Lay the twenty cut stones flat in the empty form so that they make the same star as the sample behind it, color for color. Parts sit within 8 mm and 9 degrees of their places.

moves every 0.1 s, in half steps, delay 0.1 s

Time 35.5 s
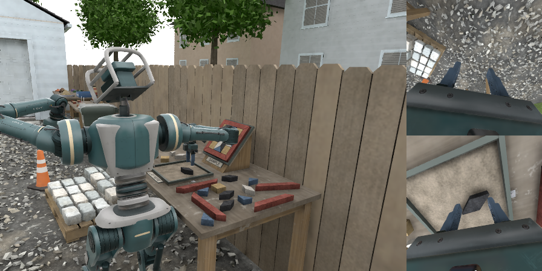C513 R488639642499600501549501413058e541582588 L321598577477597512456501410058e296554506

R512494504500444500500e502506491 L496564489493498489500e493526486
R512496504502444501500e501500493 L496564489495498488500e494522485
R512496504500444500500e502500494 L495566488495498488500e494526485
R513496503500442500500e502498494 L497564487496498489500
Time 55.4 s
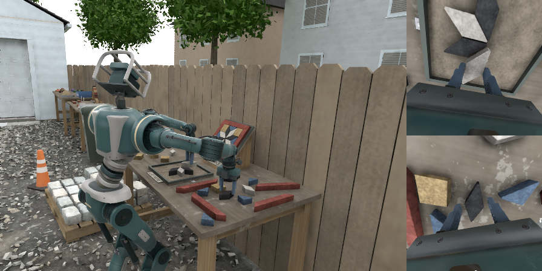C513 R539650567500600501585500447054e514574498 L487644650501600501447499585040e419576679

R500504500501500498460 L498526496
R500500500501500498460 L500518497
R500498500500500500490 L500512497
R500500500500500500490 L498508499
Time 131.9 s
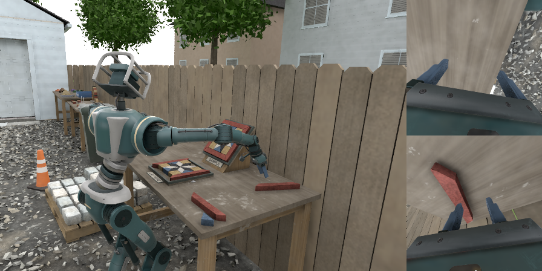C513 R598639606542590508478501598052e528570546 L405636696501600500413501452110e331570690

R575502465504504493500
R550504476502502494500
R527504489501502496500
R513502497
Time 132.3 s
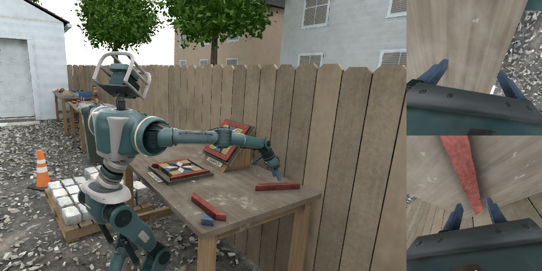C513 R612640599546588509481500598052e528576549 L405636696501600500413500452110e331570690

hold
R499500502
hold
hold
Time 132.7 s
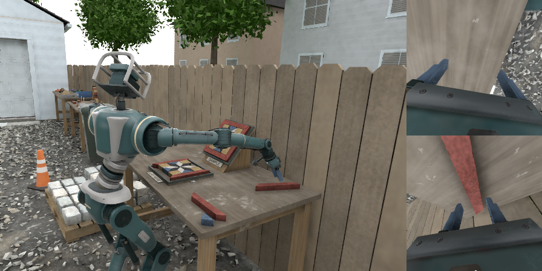C513 R613640599547588509481500598052e528576550 L405636696501600500413500452110e331570690

R499498502
R499498504
hold
hold
hold
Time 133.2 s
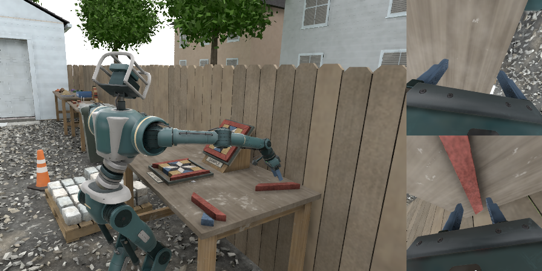C513 R613640600547588509481500598052e528576551 L405636696501600500413500452110e331570690

R478498495498500512500
R457496493496500520500
R446496490495500525500
R446502490495500525500e501484486 Le498500499
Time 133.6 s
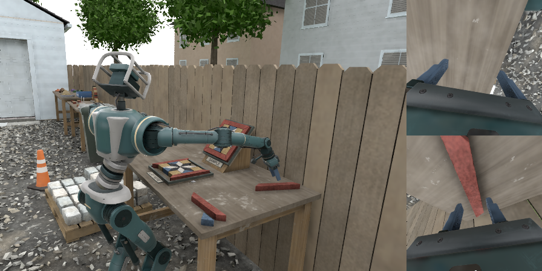C513 R607639599538592507481500598052e528574548 L405636696501600500413500452110e331570690

R457504493496500520500
R469506493499500514500
R484504497
R496502499500500503500
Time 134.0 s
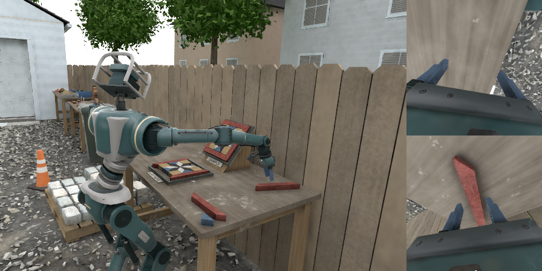C513 R599640597526596506481499598052e528573546 L405636696501600500413500452110e331570690

hold
R500500500
R504502501498500499500
R526510503502500488500
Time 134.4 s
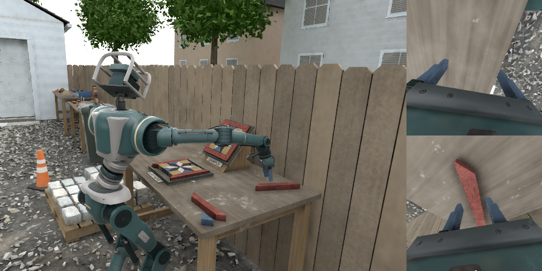C513 R598640597525597506481499598052e528573547 L405636696501600500413500452110e331570690

R548518508504500480500
R556524507505500475500
R553524507505500475500
R540522504504500480500
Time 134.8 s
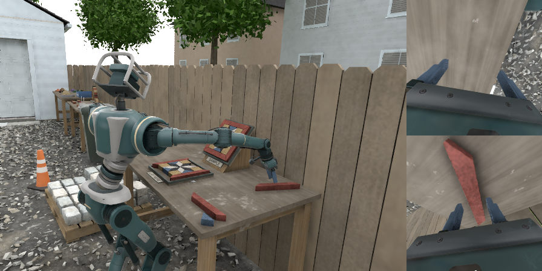C513 R608644599539592508481500598052e528578551 L405636696501600500413500452110e331570690

R527518504501500486500
R513518503
R504520501
R500514500
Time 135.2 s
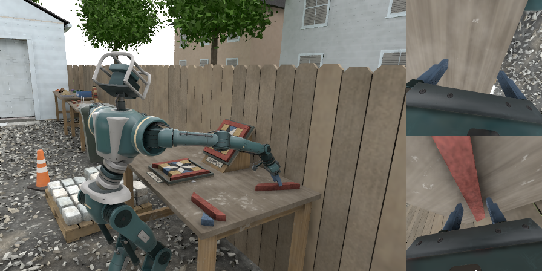C513 R613649599546588509481500598052e528581554 L405636696501600500413500452110e331570690

hold
hold
R500498500500500500460
R500498500500500500460
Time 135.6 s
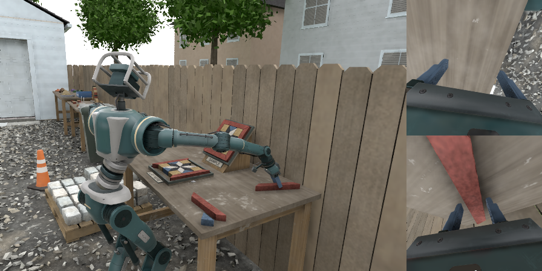C513 R613650599546588509481500598052e528581554 L405636696501600500413500452110e331570690

R500500500500500500460
R500500500500500500460
hold
hold
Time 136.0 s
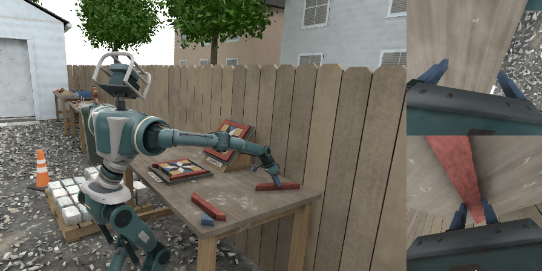C513 R613650600546588509481500598034e528581554 L405636696501600500413500452110e331570690

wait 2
R500474500
R496446502
R468426510501506498500
R433426515501514498500
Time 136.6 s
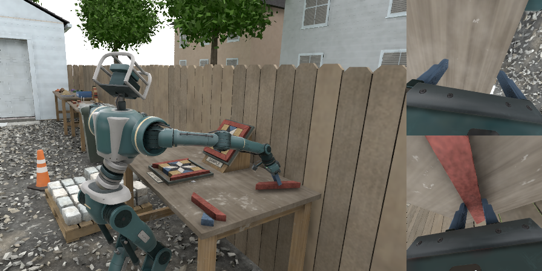C513 R612643600546588508482500598034e528575549 L406636696501600500413500452110e331570690

R400448521502520501500
R379476525502526501500
R366494528502528501500e495462478
R364496528500528500500e496476492
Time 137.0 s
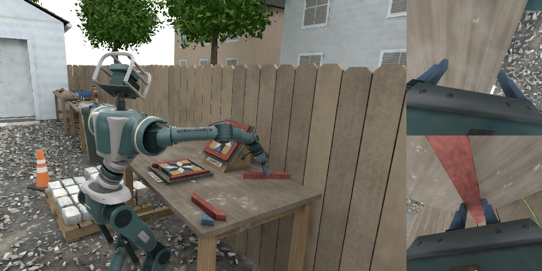C513 R594635603547588502495500600034e528567541 L405636696501600500413500452110e331570690

R364494528500526500500e499492502
R365496526502526501500
R364496528502528501500
R364494528500528500500
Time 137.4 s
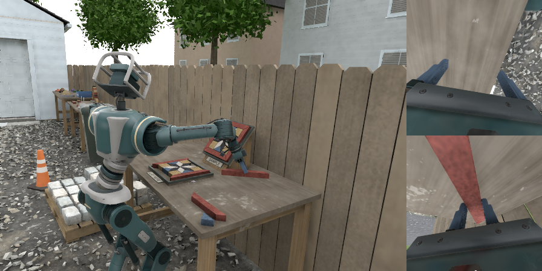C513 R562635609546588492518500598034e528563543 L405636696501600500413500452110e331570690

R362494529500528500500
R362496527500528500500
R362498527500528500500
R362498527499528502500e482492586
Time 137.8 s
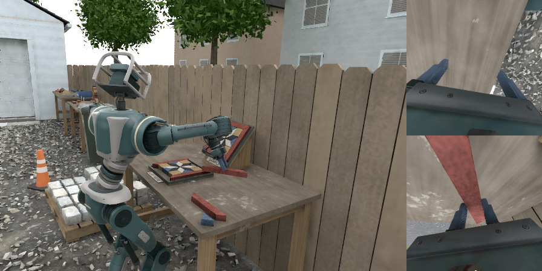C513 R533635614544588482538500592034e526562557 L405636696501600500413500452110e331570690

R361496528499528502500e474486592
R361494528500528500500e467490594
R361496528500528500500e461502595
R359498527500528500500e454508594
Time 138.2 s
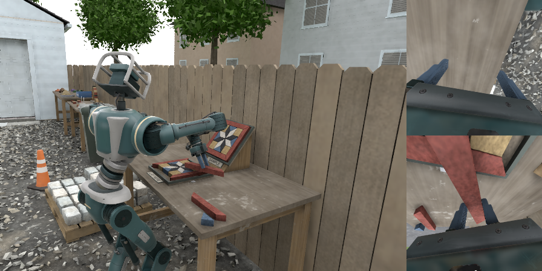C513 R505635619539588473557500582034e520561577 L405636696501600500413500452110e331570690

R359498527500526500500e447512593
R359498527499526502500e438512591
R361496528500528503500
R362498527500528500500
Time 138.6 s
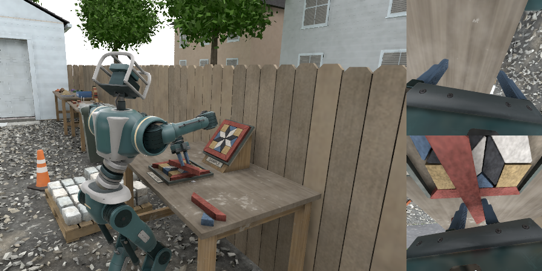C513 R479635624534588467570500571034e511563591 L405636696501600500413500452110e331570690

R376498522500524500500
R394502519499520502500
R426508515502514501500
R454512509502508501500
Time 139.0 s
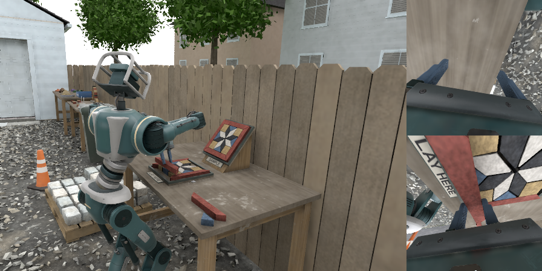C513 R452635629527588461583500556034e494568608 L405636696501600500413500452110e331570690

R479506504500504500500
R493500502
hold
hold
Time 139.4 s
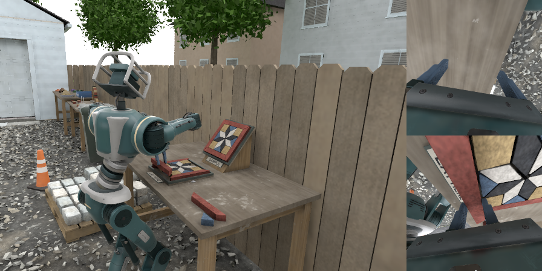C513 R448637630526588461584499554034e492569609 L405636696501600500413500452110e331570690

R501506498
R505516497501500498500
R505524497506500492500
R501522498510500488500
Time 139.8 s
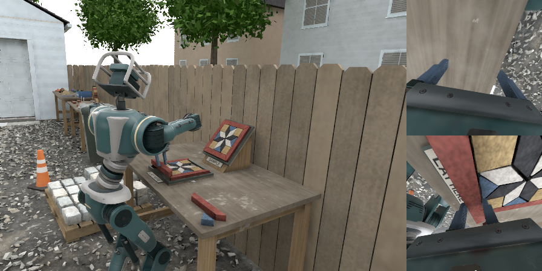C513 R449641630528588462584496554034e492570609 L405636696501600500413500452110e331570690

R499516502510498485500
R499510502510498485500
R500510500511500483500
R497512497512500482500
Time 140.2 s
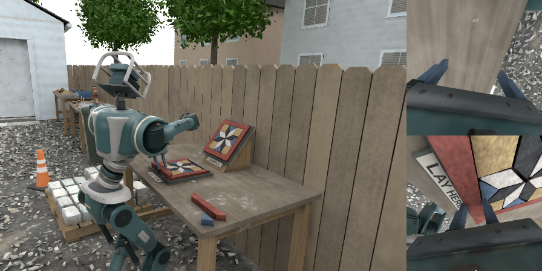C513 R448644630536588469583485553034e489570611 L405636696501600500413500452110e331570690

R497512497508500484500
R497510497505500491500
R498506499
hold
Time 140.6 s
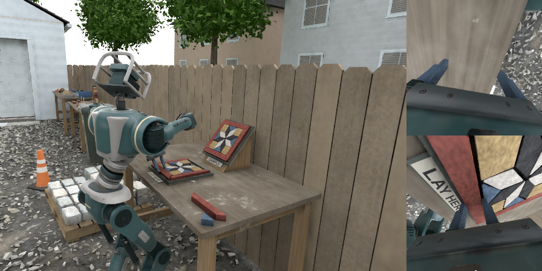C513 R448647629544586474581474552034e485570613 L405636696501600500413500452110e331570690

hold
R497498500
R496496502500498500500
R495498503
hold
R497500500
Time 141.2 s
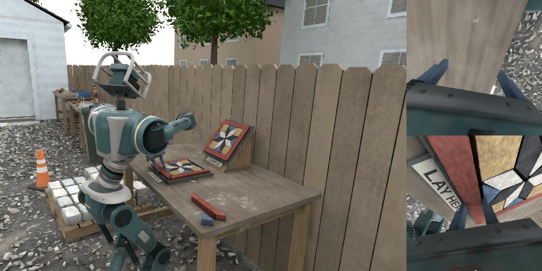C513 R448647630545586474581474552034e484570613 L405636696501600500413500452110e331570690

hold
hold
R498502499500500500510
R498502499500500500509
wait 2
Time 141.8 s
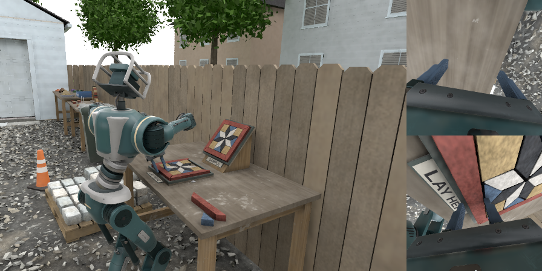C513 R447647630545585474581473552043e484570613 L405636696501600500413500452110e331570690

R504488498
R512464492500498503500
R539456475502494504515
R575466453504490508500
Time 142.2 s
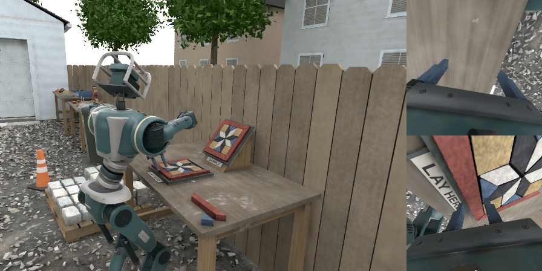C513 R451641627544586475580474554047e489565610 L405636696501600500413501452110e331570690

R600482437505488509500
R609492429505486512500
R608496428505484512500
R606496427504486511500
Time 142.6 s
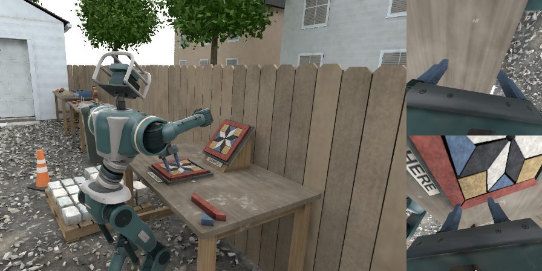C513 R470639615539590483577478560058e507560595 L405636696501600499413500452110e331570690

R606498427504486511500
R608498428504486511500e564490330
R608496428503486513500e544496316
R608496428503486513500e522508309
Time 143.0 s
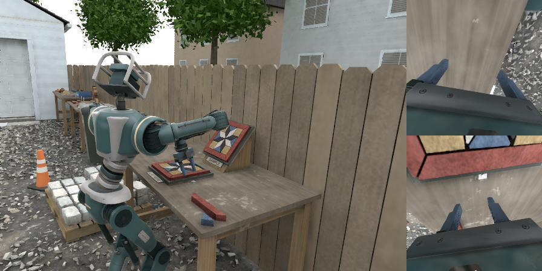C513 R493638600533594490572482567058e524558563 L405636696501600499413500452110e331570690

R608498428504484511500
R608498428504484511500e477552316
R609496426501486511500e461570333
R609496424501486511500
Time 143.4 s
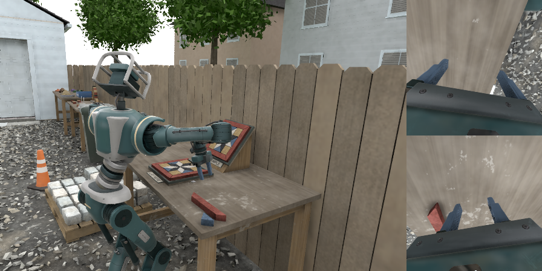C513 R519637583523597496564488576058e522567513 L405636696501600499413500452110e331570690

R609498424501486511500
R609496426501484511500
R609496426500484513500
R609496426500484513500
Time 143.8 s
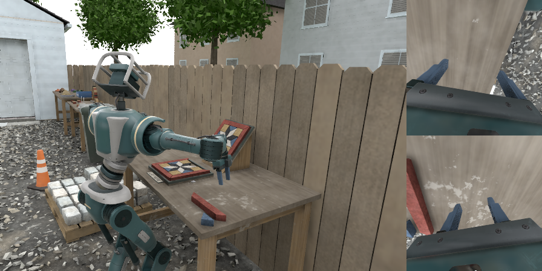C513 R542637567514599499557492582058e512575496 L405636696501600500413500452110e331570690

R606498427501484511500
R606498427501484511500
R599498429500486510500
R588496440498488509500
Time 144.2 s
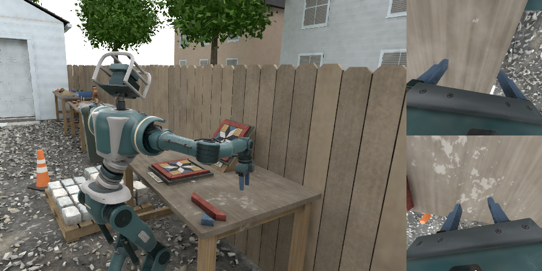C513 R564636551505600502548496588058e511576494 L405636696501600500413500452110e331570690

R568496455499490507500
R548496470499492504500
R528498482
hold
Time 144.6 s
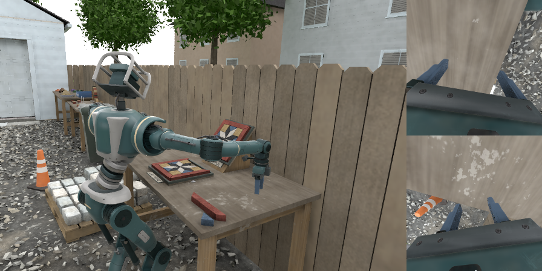C513 R575635544501600502543498590058e514574498 L405636696501600500413500452110e331570690

hold
hold
hold
hold
B500503496
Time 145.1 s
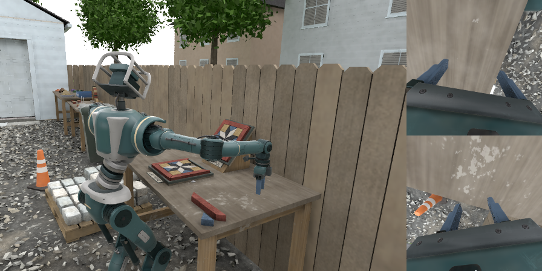C513 R575635544501600501543498590058e514574498 L405636696501600500413500452110e331570690

B500508489
B500513480
B501519472
R500500500 B501524466
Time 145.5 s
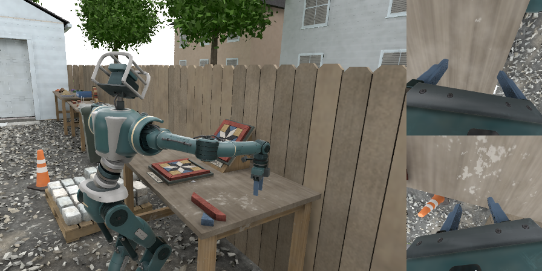C513 R570635538501600501548498588058e507574496 L408636699501600500410500456110e333570697

B502528460
B502531454
B502534450
B502536448
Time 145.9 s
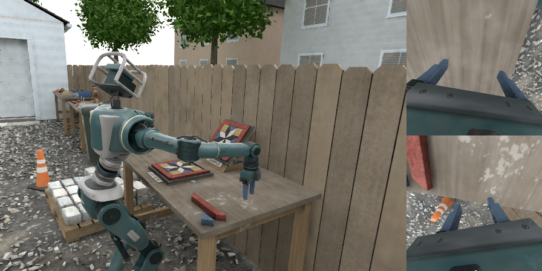C513 R557636528501600501558498582058e493574493 L415636706501600499406500467110e339570709

B502536447
B503536446
B503536447
B502535449
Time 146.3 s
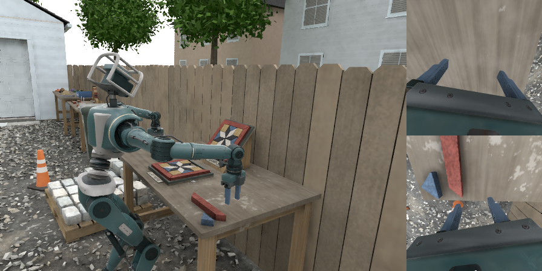C513 R535636513502600501571498570058e462574491 L427636714500600499401500484110e354570733

B502532453
B502528458
B501524465
B500519471
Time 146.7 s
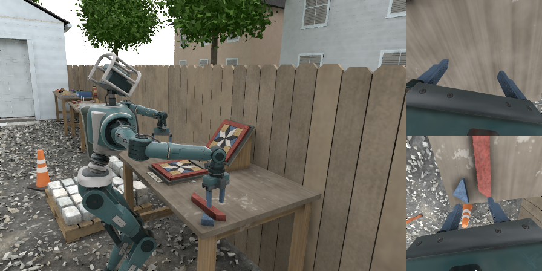C513 R518636506502600501579498561058e443574493 L436636719500600499400500497110e367570747

B500515478
B501509486
hold
hold
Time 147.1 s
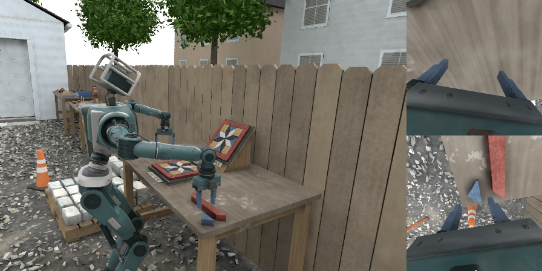C513 R512635504502600500582498557058e436574495 L439636720500600499400500501110e371570751

hold
hold
hold
hold
R497524495
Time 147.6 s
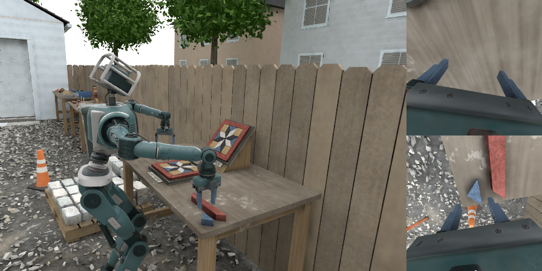C513 R512635504502600500582498557058e437574494 L439636720500600499400500501110e371570751

R494546492502502501500
R495548493
R498532499
R497516500
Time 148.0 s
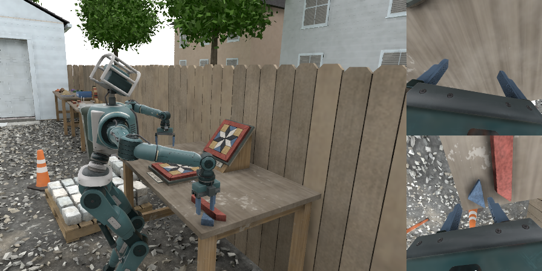C513 R511643503501600501583499556058e437575495 L439636720500600499400500501110e371570751

hold
hold
hold
R502512504
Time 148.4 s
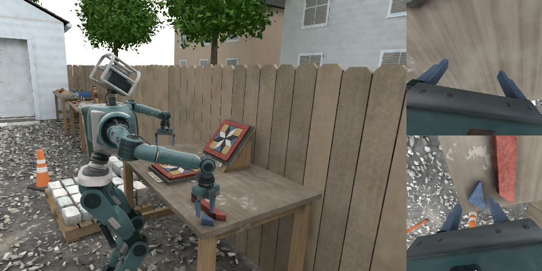C513 R511645503501600501583498556058e437575495 L439636720500600499400500501110e371570751

R504526508499498502500
R502528507
R500518503
R500510500
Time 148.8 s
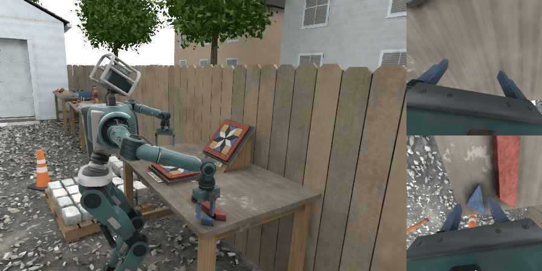C513 R512649504500600501582500557058e439575496 L439636720500600499400500501110e371570751

hold
R500500500
R498500499500500500460
R500500500501500498460
